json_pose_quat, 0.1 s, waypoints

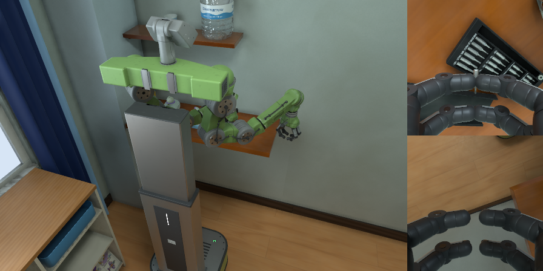R 369 -486 1079, 0 0 -100, 34 94 0, 8, tips 18 -12 130, 18 12 130, -18 12 131, -18 -11 131. L 537 -120 965, 26 5 -96, 65 73 22, 0, tips 18 7 130, 18 -7 130, -18 -6 130, -18 5 130. Base. Camera -962 -558 2093, 73 31 -61, 36 -93 -4
{"right": {"position": [0.369, -0.486, 1.079], "rotation": [0.001, 0.173, 0.985, 0.000], "gripper": 0.008, "thumb": [0.018, -0.012, 0.130], "index": [0.018, 0.012, 0.130], "middle": [-0.018, 0.012, 0.131], "ring": [-0.018, -0.011, 0.131]}, "left": {"position": [0.537, -0.120, 0.965], "rotation": [0.114, 0.358, 0.924, 0.073], "gripper": 0.000, "thumb": [0.018, 0.007, 0.130], "index": [0.018, -0.007, 0.130], "middle": [-0.018, -0.006, 0.130], "ring": [-0.018, 0.005, 0.130]}, "base": [0.000, 0.000, 0.000]}

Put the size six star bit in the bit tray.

{"right": {"rotation": [0.001, 0.173, 0.985, -0.001], "gripper": 0.007, "thumb": [0.018, -0.011, 0.130], "ring": [-0.018, -0.011, 0.130]}, "left": {"position": [0.567, -0.102, 0.957], "rotation": [0.163, -0.007, 0.986, 0.033], "thumb": [0.018, 0.002, 0.128], "index": [0.018, 0.001, 0.126], "middle": [-0.018, 0.001, 0.125], "ring": [-0.018, -0.001, 0.126]}}
